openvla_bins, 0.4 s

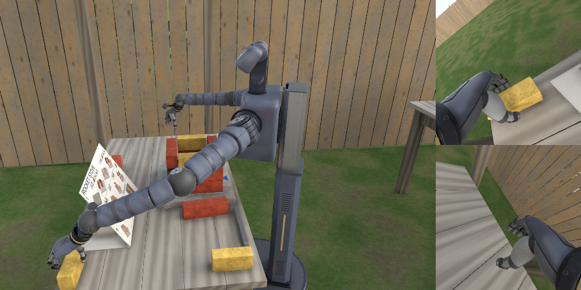R -294 -125 2237, 0 90 43, -61 -34 72, 72, tips 15 3 124, 21 90 125, 4 90 125, -12 91 122, -28 92 108. L -509 400 1224, -1 84 55, 100 -4 8, 65, tips 15 -6 125, 21 -87 126, 4 -85 126, -13 -84 121, -26 -83 111. Base. Camera 951, 0 -90 -43

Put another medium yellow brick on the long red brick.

128 128 128 128 128 128 192 128 128 128 128 128 128 128 128 128 128 128 128 128 128 128 129 138 133 128 128 128 143 128 126 128 128 131 128 128 133 128 128 133 128 128 125 128 128 128 128
